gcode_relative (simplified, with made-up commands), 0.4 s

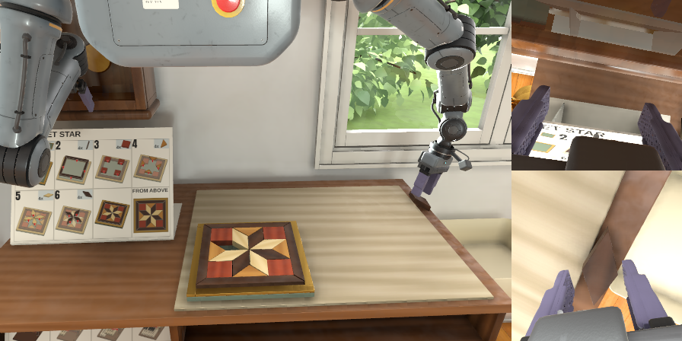R 322 -628 46, 0 24 -97, 54 -82 -20, 52. L 336 381 323, 56 0 -83, 0 -100 0, 94. Base. Camera -678 -65 595, 90 -5 -42, -5 -100 0

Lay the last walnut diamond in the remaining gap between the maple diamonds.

T1 G91 G1 X-1.9 Y-2.6 Z-5.8 A0.5 B-0.4 C2.0 S52.3
